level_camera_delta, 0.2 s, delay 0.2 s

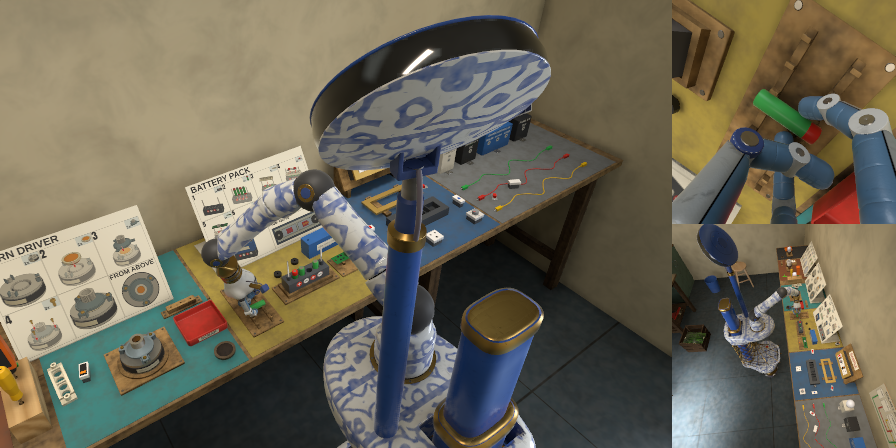R -241 1102 1019, 26 95 19, -77 32 -55, 33, tips 0 28 103, 20 11 146, -20 11 147. Base. Camera 1138, 0 62 78, 100 0 0

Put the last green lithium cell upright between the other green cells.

R501507501500500500501t500500500 B500500500
